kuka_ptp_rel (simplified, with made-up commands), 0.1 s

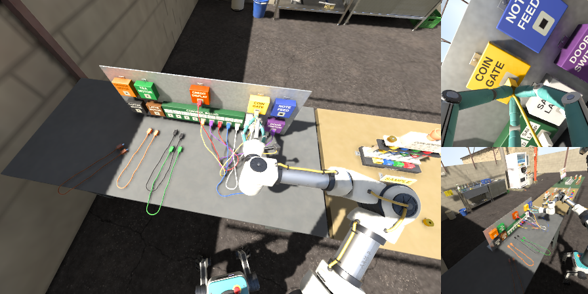R joints 143 48 -100 122 -147 92 90, 785 -240 197, 92 -35 -18, -17 6 -98, 4, tips 0 -10 200, 6 3 200, -7 5 201. Torso joints 86. Base. Camera 397 -18 753, 45 -8 -89, -18 -98 0

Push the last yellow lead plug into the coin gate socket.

PTP_REL {A1 0.02, A2 0.05, A3 0.02, A4 -0.05, A5 0.02, A6 -0.07, A7 -0.09}
GRIP(0.0)
SET_thumb({thumb_x 0.0, thumb_y 2.8, thumb_z 0.1})
SET_index({index_x -1.0, index_y -0.1, index_z -0.8})
SET_middle({middle_x 3.3, middle_y -2.0, middle_z -0.7})
